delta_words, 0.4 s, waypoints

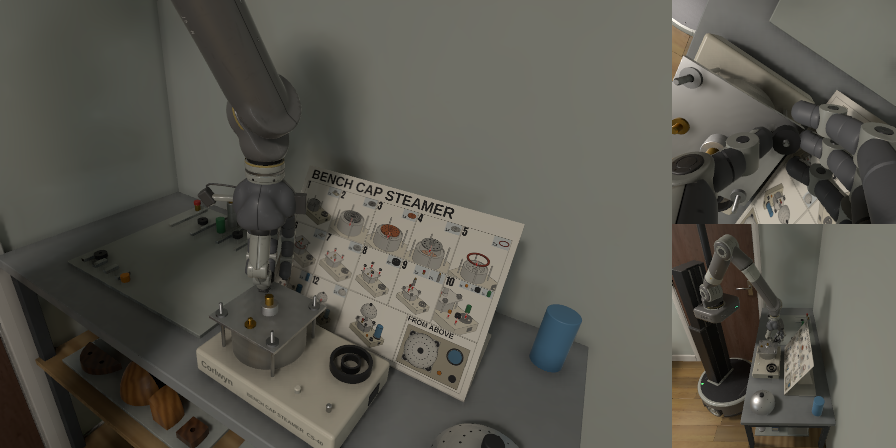R -94 402 589, 0 100 1, 5 -1 100, 23, tips 0 -22 175, 30 15 176, 0 24 179, -30 14 176. Base. Camera 1342, 3 45 89, 100 -7 0

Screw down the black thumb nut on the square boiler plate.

R left 1 away 1 cw 48 close 14t500504499i500503501m500492498r500503501 B500500500
